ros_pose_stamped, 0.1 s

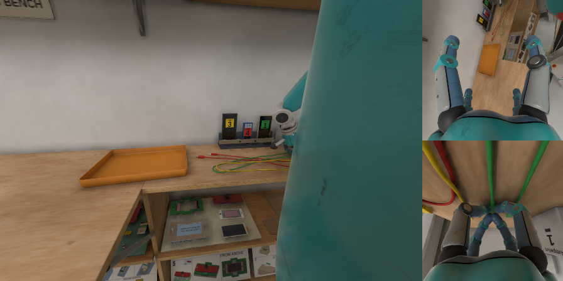R 103 -760 17, -40 -38 -83, 4 -92 40, 5, tips 0 -13 121, 14 0 121, 0 5 117, -6 0 117. L 343 41 443, 6 -83 -55, -100 -2 -9, 126, tips 0 73 123, 73 0 123, 0 -73 123, -73 0 123. Base. Head -57 20. Camera 127 -78 281, 51 -79 -34, -84 -54 0
right_pose: {position: {x: 0.1033, y: -0.7603, z: 0.0165}, orientation: {x: 0.957, y: -0.023, z: -0.207, w: 0.203}}
right_gripper: {position: 0.0053}
right_thumb: {thumb_x: 0.0000, thumb_y: -0.0135, thumb_z: 0.1208}
right_index: {index_x: 0.0143, index_y: 0.0000, index_z: 0.1212}
right_middle: {middle_x: 0.0000, middle_y: 0.0053, middle_z: 0.1166}
right_ring: {ring_x: -0.0060, ring_y: 0.0000, ring_z: 0.1172}
left_pose: {position: {x: 0.3430, y: 0.0409, z: 0.4427}, orientation: {x: 0.613, y: -0.632, z: 0.365, w: 0.303}}
left_gripper: {position: 0.1261}
left_thumb: {thumb_x: 0.0000, thumb_y: 0.0727, thumb_z: 0.1231}
left_index: {index_x: 0.0728, index_y: 0.0000, index_z: 0.1231}
left_middle: {middle_x: 0.0000, middle_y: -0.0728, middle_z: 0.1231}
left_ring: {ring_x: -0.0728, ring_y: 0.0000, ring_z: 0.1231}
base: {forward: 0.0000, left: 0.0000, turn_left: 0.000}
head: {pan: -1.001, tilt: 0.350}

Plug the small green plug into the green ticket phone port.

right_pose: {position: {x: 0.1031, y: -0.7603, z: 0.0162}, orientation: {x: 0.957, y: -0.023, z: -0.207, w: 0.203}}
right_gripper: {position: 0.0000}
right_thumb: {thumb_x: 0.0000, thumb_y: -0.0065, thumb_z: 0.1178}
right_index: {index_x: 0.0012, index_y: 0.0000, index_z: 0.1151}
right_middle: {middle_x: 0.0000, middle_y: 0.0020, middle_z: 0.1160}
right_ring: {ring_x: -0.0016, ring_y: 0.0000, ring_z: 0.1155}
left_pose: {position: {x: 0.3431, y: 0.0407, z: 0.4427}, orientation: {x: 0.613, y: -0.632, z: 0.365, w: 0.303}}
